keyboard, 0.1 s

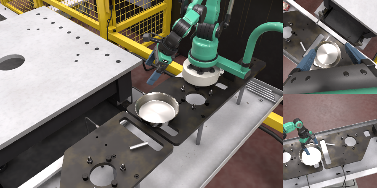R 22 541 715, -46 88 9, -4 -13 99, 76. Camera 726, -1 66 75, 100 1 0

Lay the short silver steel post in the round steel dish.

> f6 s11 q1 j1 x38
